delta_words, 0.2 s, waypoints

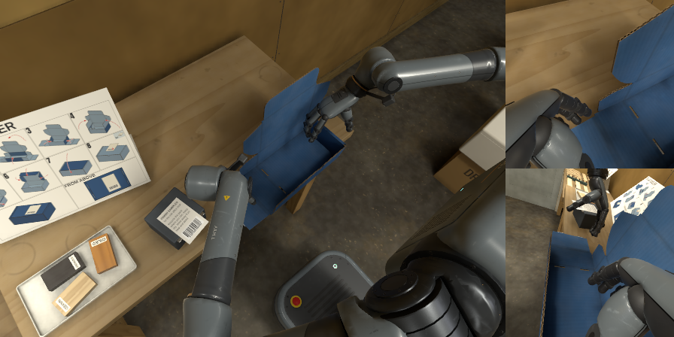R 265 759 530, 10 98 -17, -97 6 -22, 96, tips 17 -13 122, 29 106 123, 6 107 125, -18 107 121. L 8 797 360, 61 79 -7, 50 -45 -75, 96, tips 17 13 122, 29 -106 123, 6 -107 125, -18 -107 121. Base. Camera 1694, 5 88 47, 100 -5 0

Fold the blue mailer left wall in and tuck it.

R left 27 down 15 near 1 tipaway 5 ccw 12 tipleft 5t500500500i500500500m500500500r500499500 L left 24 down 12 away 34 ccw 1t500500500i500500500m500500500r500500500
